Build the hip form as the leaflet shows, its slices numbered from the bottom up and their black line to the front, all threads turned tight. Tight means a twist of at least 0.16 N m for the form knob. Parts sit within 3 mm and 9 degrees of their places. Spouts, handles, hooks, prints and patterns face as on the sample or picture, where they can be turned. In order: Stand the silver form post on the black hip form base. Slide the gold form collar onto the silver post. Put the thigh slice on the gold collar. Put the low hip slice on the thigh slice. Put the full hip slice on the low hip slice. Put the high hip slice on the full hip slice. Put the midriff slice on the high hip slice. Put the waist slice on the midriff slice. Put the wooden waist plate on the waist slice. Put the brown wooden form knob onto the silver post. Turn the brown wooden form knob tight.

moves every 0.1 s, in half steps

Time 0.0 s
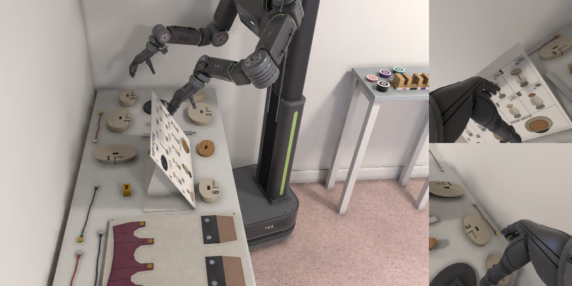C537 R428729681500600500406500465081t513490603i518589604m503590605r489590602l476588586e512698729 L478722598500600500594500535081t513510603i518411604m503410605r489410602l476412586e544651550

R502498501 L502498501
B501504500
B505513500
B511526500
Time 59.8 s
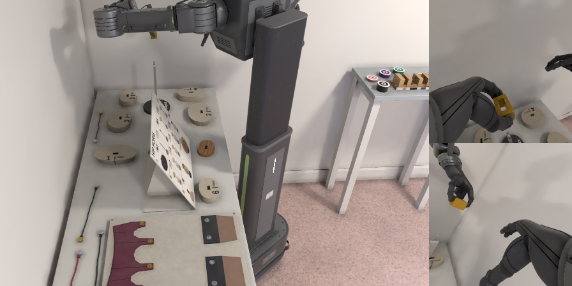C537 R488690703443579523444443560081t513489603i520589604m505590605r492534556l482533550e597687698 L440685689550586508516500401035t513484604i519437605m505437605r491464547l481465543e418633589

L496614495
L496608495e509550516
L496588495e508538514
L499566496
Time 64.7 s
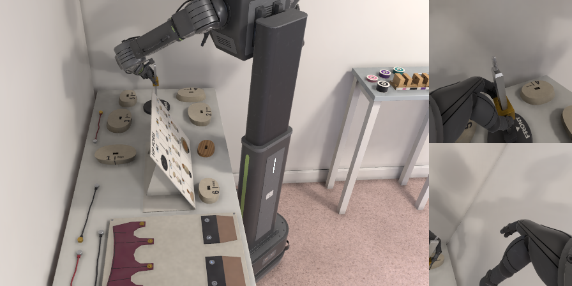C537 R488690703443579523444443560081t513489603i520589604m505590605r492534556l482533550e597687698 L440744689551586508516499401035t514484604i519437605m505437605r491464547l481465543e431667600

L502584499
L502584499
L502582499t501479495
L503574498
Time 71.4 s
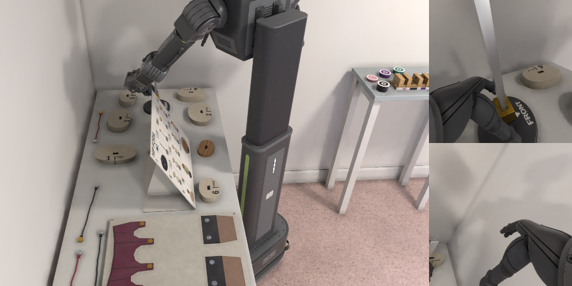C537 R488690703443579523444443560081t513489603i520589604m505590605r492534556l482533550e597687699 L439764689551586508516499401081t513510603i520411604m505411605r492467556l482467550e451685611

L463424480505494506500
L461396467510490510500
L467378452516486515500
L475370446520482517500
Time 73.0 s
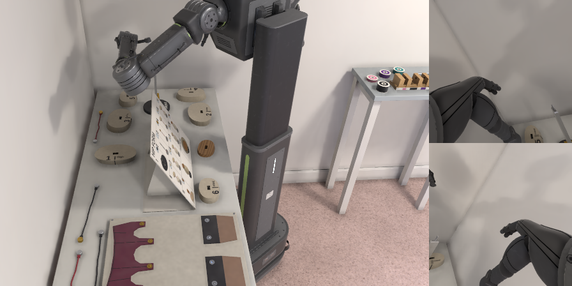C537 R488690703443579523444443560081t513489603i520589604m505590605r492534556l482533550e597687699 L420685659503584554543548424081t513510603i520411604m505411605r492467556l482467550e442659544

L486402458516484515500
L489424468511488512500
L495452479508492507500
hold
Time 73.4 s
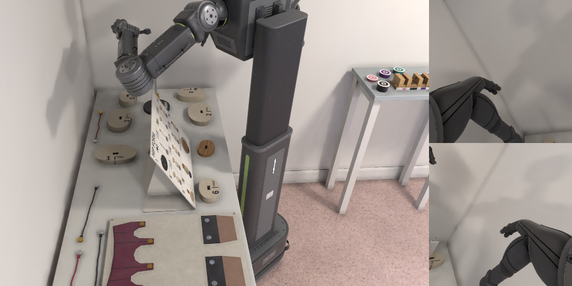C537 R488690703443579523444443560081t513489603i520589604m505590605r492534556l482533550e597687699 L417671654492580560545556431081t513510603i520411604m505411605r492467556l482467550e445656538

hold
hold
hold
hold
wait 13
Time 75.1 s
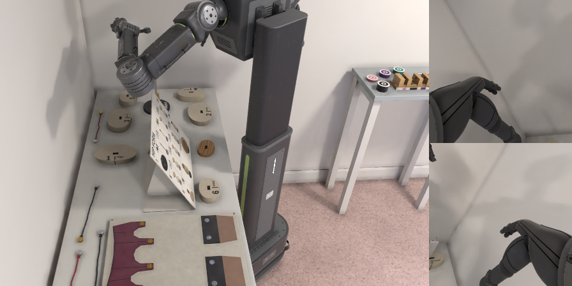C537 R488690703443579523444443560081t513489603i520589604m505590605r492534556l482533550e597687699 L417670653491579560545557431081t513510603i520411604m505411605r492467556l482467550e446656538

B500500503
B501500510
B501500519
B501500526
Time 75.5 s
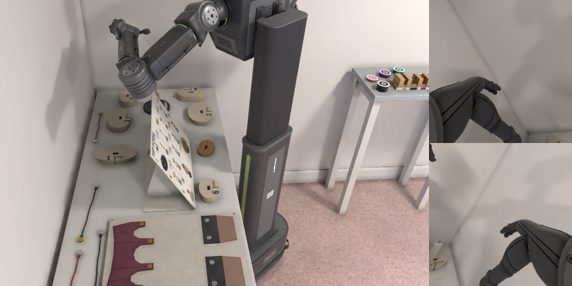C537 R484690701442579521442443558081t513489603i520589604m505590605r492534556l482533550e595687700 L415670649489579560548557433081t513510603i520411604m505411605r492467556l482467550e448656535

B501500534
B502500541
B503501548
B503501554
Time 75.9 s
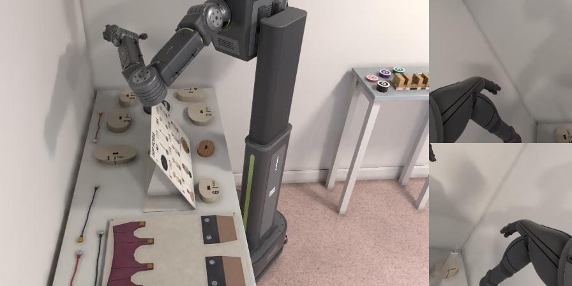C537 R473690693440579513435443550081t513489603i520589604m505590605r492534556l482533550e583687706 L411670632481579558556557440081t513510603i520411604m505411605r492467556l482467550e457656525

B503500560
B503500566
B504501571
B504501575
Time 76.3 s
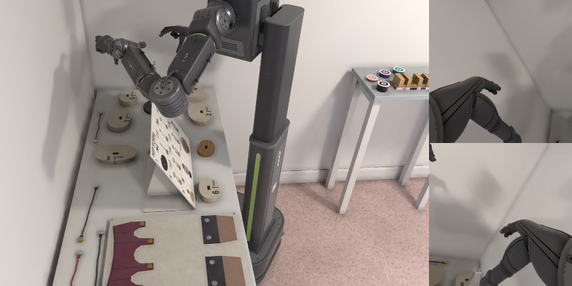C537 R457690678439579501426442536081t513489603i520589604m505590605r492534556l482533550e564687712 L408670606470579553567557452081t513510603i520411604m505411605r492467556l482467550e474656511

B504500578
B504500581
B504501584
B504501585
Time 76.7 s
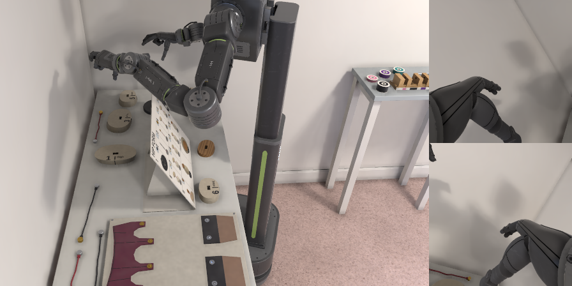C537 R442690656440579486420443517081t513489603i520589604m505590605r492534556l482533550e538687715 L412670575458579545576557470081t513510603i520411604m505411605r492467556l482467550e499656498

B505501585
B505500585
B504501584
B504501582
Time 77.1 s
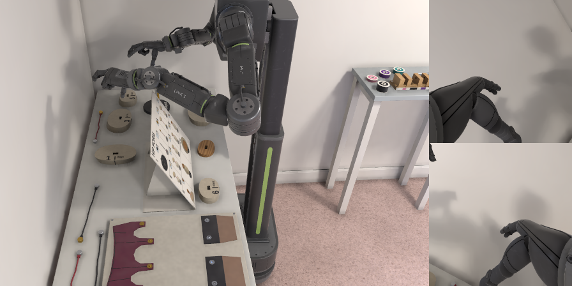C537 R433690630446579472418443496081t513489603i520589604m505590605r492534556l482533550e511687711 L424670544449579533581557489081t513510603i520411604m505411605r492467556l482467550e527656491

B504501580
B504500577
B503500573
B503500568
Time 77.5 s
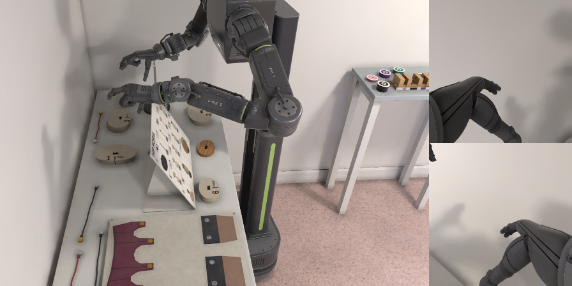C537 R431690605453579461421443478081t513489603i520589604m505590605r492534556l482533550e488687702 L441670519443579521582557508081t513510603i520411604m505411605r492467556l482467550e554656491

B503501563
B503501557
B503500551
B503500544
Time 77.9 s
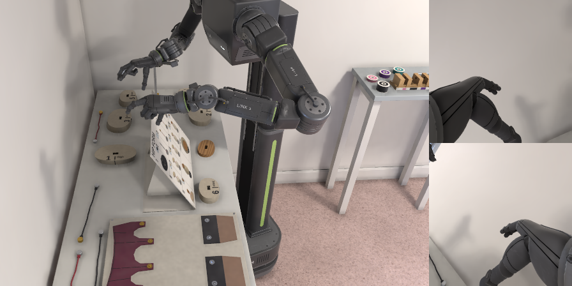C537 R432690587460579454426443466081t513489603i520589604m505590605r492534556l482533550e472687691 L457670504440579511579557521081t513510603i520411604m505411605r492467556l482467550e574656495

B502500537
B501500530
B501500522
B501500514
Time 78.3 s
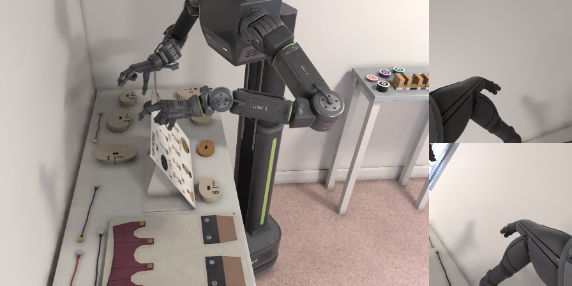C537 R434690579464579450429442460081t513489603i520589604m505590605r492534556l482533550e465687685 L465670498439579506577557528081t513510603i520411604m505411605r492467556l482467550e584656499

hold
B500500502
B500500502
B500500504
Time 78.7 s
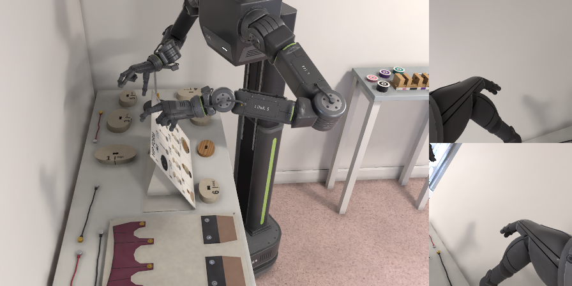C537 R434690578465579450429443459081t513489603i520589604m505590605r492534556l482533550e464687684 L466670497439579505577557528081t513510603i520411604m505411605r492467556l482467550e585656500

B500500505
B500500506
B501500508
B501500510
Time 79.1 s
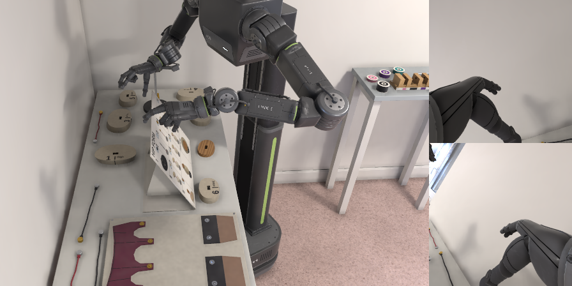C537 R435690576466579449430443458081t513489603i520589604m505590605r492534556l482533550e462687682 L468670496439579504577557530081t513510603i520411604m505411605r492467556l482467550e587656500

B501500511
B500500512
B501500513
B501500514
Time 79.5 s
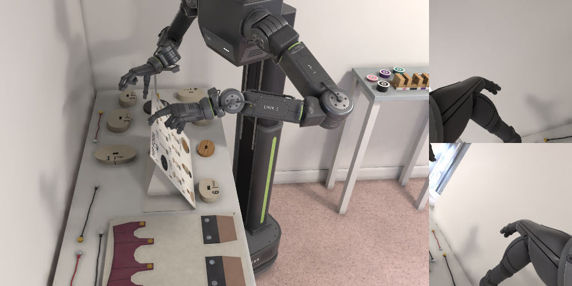C537 R436690572468579448432442455081t513489603i520589604m505590605r492534556l482533550e460687679 L473670493439579502575557533081t513510603i520411604m505411605r492467556l482467550e591656502

B501500515
B500500516
B501501517
B501501517
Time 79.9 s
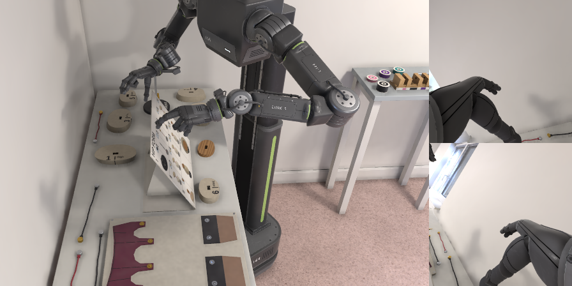C537 R438690568470579447434443452081t513489603i520589604m505590605r492534556l482533550e456687675 L478670491439579499574557536081t513510603i520411604m505411605r492467556l482467550e596656505

B501500518
B501500518
B501500518
B501500518
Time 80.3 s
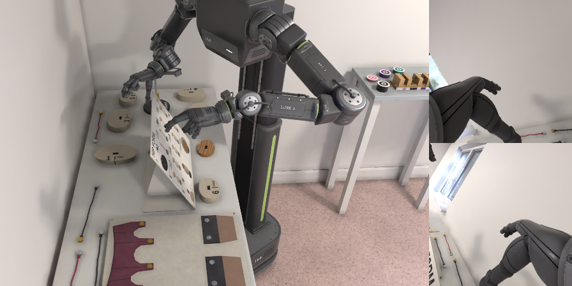C537 R440690561473579445436443448081t513489603i520589604m505590605r492534556l482533550e453687671 L485670487439579496572557540081t513510603i520411604m505411605r492467556l482467550e601656508

B501500518
B501500518
B501500517
B501500517
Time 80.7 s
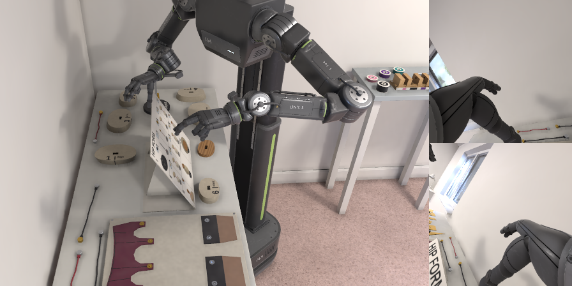C537 R443690557476579444439443445081t513489603i520589604m505590605r492534556l482533550e449687666 L490670485439579493570557543081t513510603i520411604m505411605r492467556l482467550e606656511

B500500516
B500500515
B501500514
B501500513
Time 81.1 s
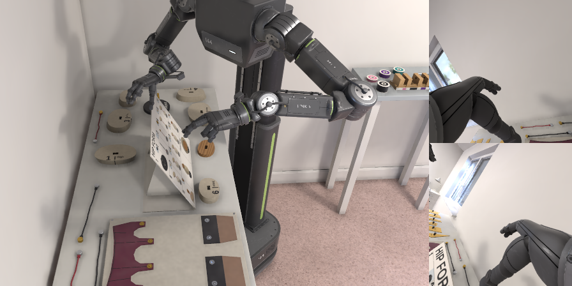C537 R445690552478579443442442442081t513489603i520589604m505590605r492534556l482533550e447687662 L497670482440579490567557547081t513510603i520411604m505411605r492467556l482467550e611656514

B501500512
B501500511
B500500510
B500500508
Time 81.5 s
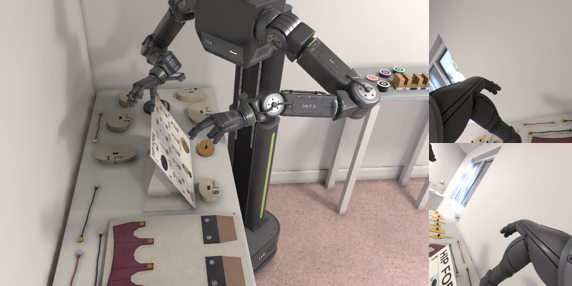C537 R447690549480579442444443441081t513489603i520589604m505590605r492534556l482533550e445687659 L500670481440579488566557549081t513510603i520411604m505411605r492467556l482467550e614656517

B500500507
B501500505
B500500504
hold
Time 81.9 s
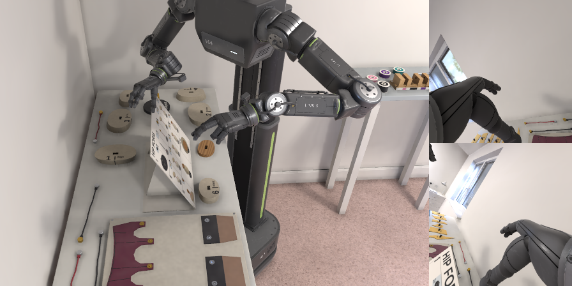C537 R448690548481579442444443440081t513489603i520589604m505590605r492534556l482533550e444687657 L502670480440579487565557550081t513510603i520411604m505411605r492467556l482467550e615656518

hold
hold
hold
hold
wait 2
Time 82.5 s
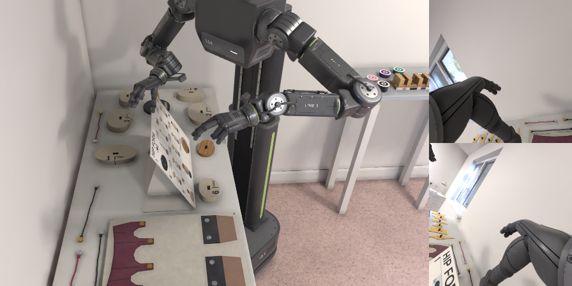C537 R448690548481579442444443440081t513489603i520589604m505590605r492534556l482533550e444687657 L502670480440579487565557550081t513510603i520411604m505411605r492467556l482467550e615656518

hold
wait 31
E498500
E482499
E453496
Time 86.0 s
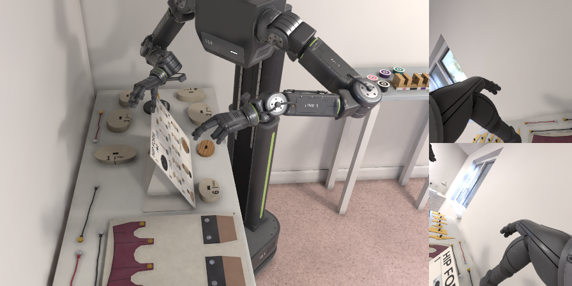C537 R448690548481579442444443440081t513489603i520589604m505590605r492534556l482533550e444687657 L502670480440579487565557550081t513510603i520411604m505411605r492467556l482467550e615656518

E418493
E389491
E372490
E371490
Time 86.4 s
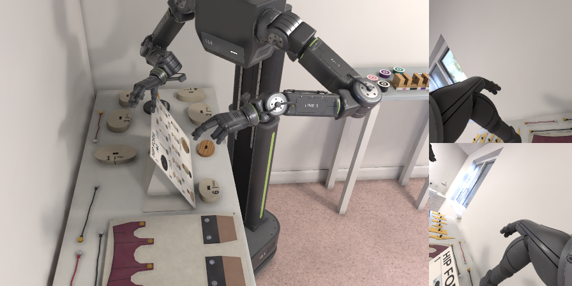C537 R448690548481579442444443440081t513489603i520589604m505590605r492534556l482533550e444687657 L502670480440579487565557550081t513510603i520411604m505411605r492467556l482467550e615656518

E387491
E419494
hold
hold
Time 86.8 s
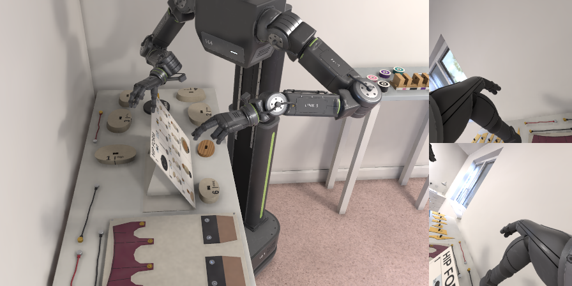C537 R448690548481579442444443440081t513489603i520589604m505590605r492534556l482533550e444687657 L502670481440579487565557550081t513510603i520411604m505411605r492467556l482467550e615656518

hold
hold
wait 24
Rt500497499i500503499m500502500r500500501
Rt500491496i499511495m500507497r500500510l501499505
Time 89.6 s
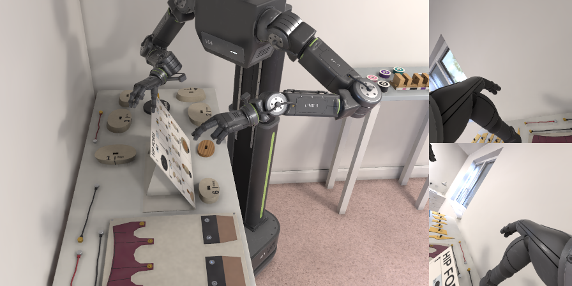C537 R448690548481579442444443440081t513488603i520591603m505591605r492534556l482533550e444687657 L502670480440579487565557550081t513510603i520411604m505411605r492467556l482467550e615656518

Rt498485492i498514492m499514492r497521536l499505524
Rt499485490i498519487m498516489r496555539l495534537
Rt500488490i499511490m498511491r495575519l489565521
Ri500507494m499506495r499558499l492564499
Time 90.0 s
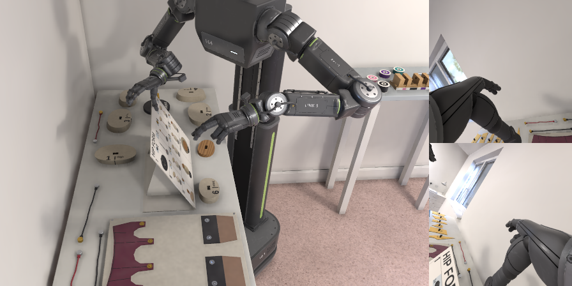C537 R448690548481579442444443440081t512472593i518608592m504606595r487581598l476562589e444687657 L502670480440579487565557550081t513510603i520411604m505411605r492467556l482467550e615656518

Rt501496496m500505496r502528491
Ri500501499r503510494l502514489
Rl502506494
Rt500500499i500498501m500499501r501500500l501503497
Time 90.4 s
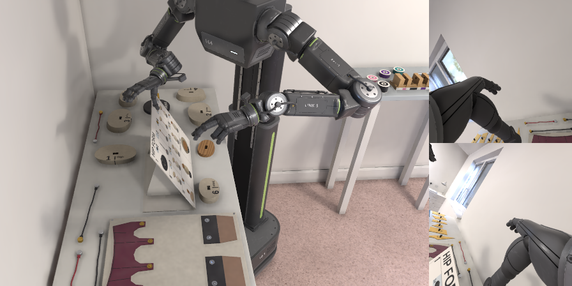C537 R448690548481579442444443440081t513469589i518610590m504610591r490611588l475603572e444687657 L502670480440579487565557550081t513510603i520411604m505411605r492467556l482467550e615656518

R486506510504496499500t500503503m500499500r500496503l501499501
R465516518512492498500t500504502i500497502m500498500
R436532532523484498500t500502502i500497502m500497502r500498502
R412544542533478499500i500499501m500500501r500499501
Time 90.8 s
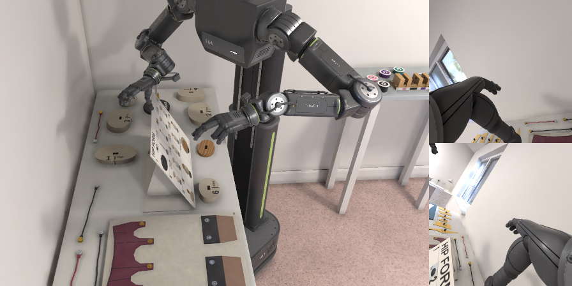C537 R442693551485584448448448432081t513472592i518607592m504608593r490607591l475602574e439682661 L502670480440579487565557550081t513510603i520411604m505411605r492467556l482467550e615656518

R398556554537474498500t500505504i500497502m500499501
R395564560539472496500t500500501i500501500m500501500
R400576563537470494500t500504503i500497502m500498501
R410586564534468491500t500499499i500500501
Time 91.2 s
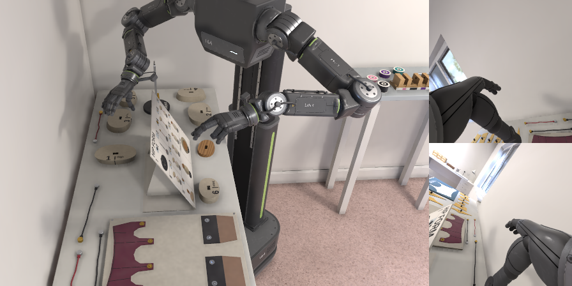C537 R427704559493593463458464417081t513474594i518606593m504608593r490607591l475602574e427663669 L502670481440579487565557550081t513510603i520411604m505411605r492467556l482467550e615656518

R422598566528468490500t500503502i500497502
R436606566524468490500t500498499i500501500m500499501
R449608565520470489500m500500501
R460602558516472488500i500501499
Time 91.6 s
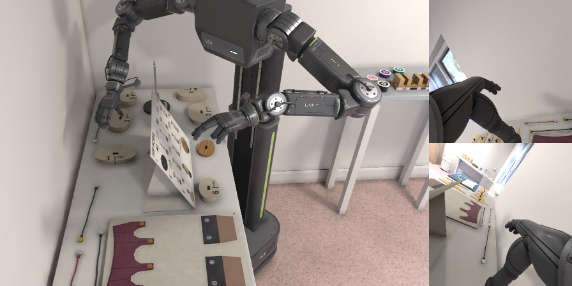C537 R415724572505598479476481405081t513473594i518606594m504606594r490607591l475602574e421653670 L502670481440579487565557550081t513510603i520411604m505411605r492467556l482467550e615656518

R469594552514474490500
R475578542510480491500
R476562537509486495500
R477550531509488497500e495510481
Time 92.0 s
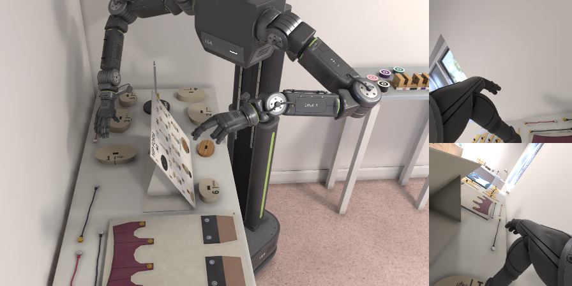C537 R411737578512598486486487402081t513473593i518605594m504606595r490607591l475602574e416648663 L502670480441579487565557550081t513510603i520411604m505411605r492467556l482467550e615656518

R483548528509488497500
R488546526507486495500
R484564534507482493500
R474588546511476492500
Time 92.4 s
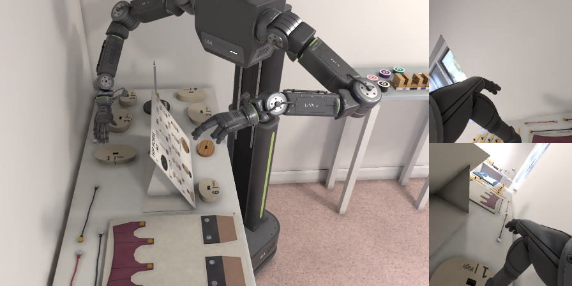C537 R408746583516598492495493400081t513473593i518605594m504606595r490607591l475602574e418654663 L502670481440579487565557550081t513510603i520411604m505411605r492467556l482467550e615656518

R471608552512474490500
R471614552512474490500
R479602541510480491500
R490582527
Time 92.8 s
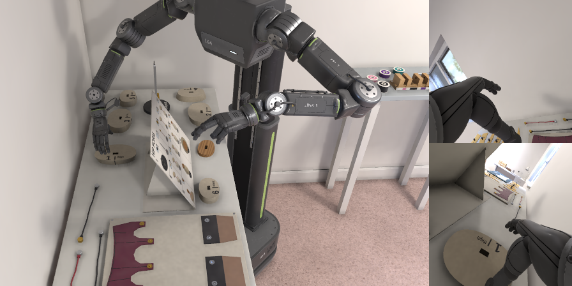C537 R403764591523597500508498400081t513473593i518605594m504606595r490607591l475602574e424669654 L502670481441579487565557550081t513510603i520411604m505411605r492467556l482467550e615656518

R498554514504494499500
hold
hold
hold
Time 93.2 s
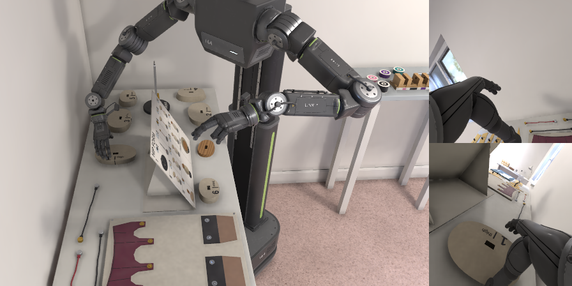C537 R403769592523597502510500400081t513473593i518605594m504606595r490607591l475602574e426674649 L502670481440579487565557550081t513510603i520411604m505411605r492467556l482467550e615656518

hold
hold
R500498502
hold
hold
R500498500
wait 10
R502500502
R504504503500500502500
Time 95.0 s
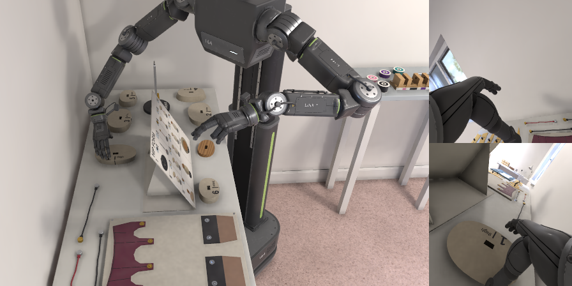C537 R403769592523597502510500400081t513473593i518605594m504606595r490607591l475602574e426674649 L502670481440579487565557550081t513510603i520411604m505411605r492467556l482467550e615656518

R504508501
R504512501
R502512500
R502512500
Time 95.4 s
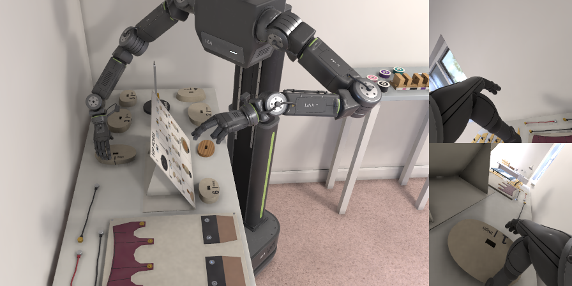C537 R403771592522597502510500400081t513473593i518605594m504606595r490607591l475602574e427675648 L502670481440579487565557550081t513510603i520411604m505411605r492467556l482467550e615656518

R502512500
R502512502
R502514502
R502514500
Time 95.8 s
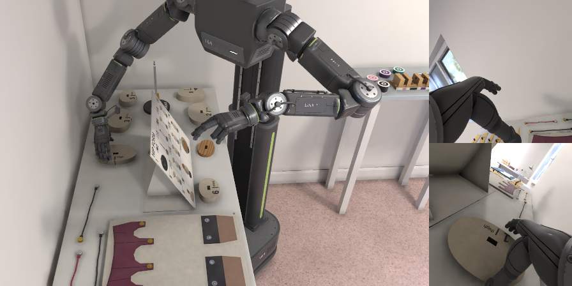C537 R403773592522597502510500400081t513473593i518605594m504606595r490607591l475602574e428677646 L502670481440579487565557550081t513510603i520411604m505411605r492467556l482467550e615656518

R500514500
R500512500
R502512500
R502512502
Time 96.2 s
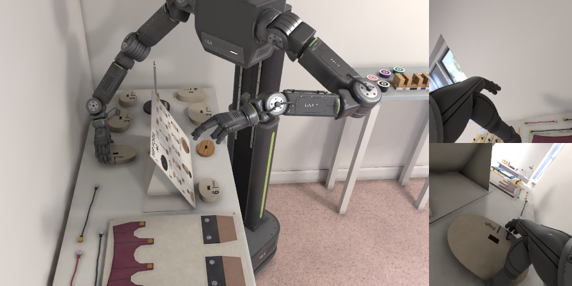C537 R403775592522597502510500400081t513473593i518605594m504606595r490607591l475602574e429679643 L502670481440579487565557550081t513510603i520411604m505411605r492467556l482467550e615656518

R502512502
hold
hold
hold
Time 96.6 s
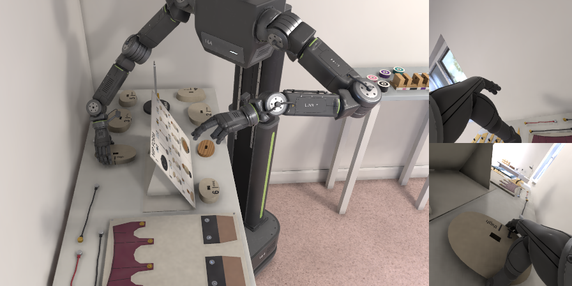C537 R403777592522597502510500400081t513473593i518605594m504606595r490607591l475602574e430680641 L502670481440579487565557550081t513510603i520411604m505411605r492467556l482467550e615656518

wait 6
Rt500501500i500499501m500498501r500499501
Rt500505503i500495504m500494504r500495504l501497503
hold
Ri500494504m500495504r500495504l501497503
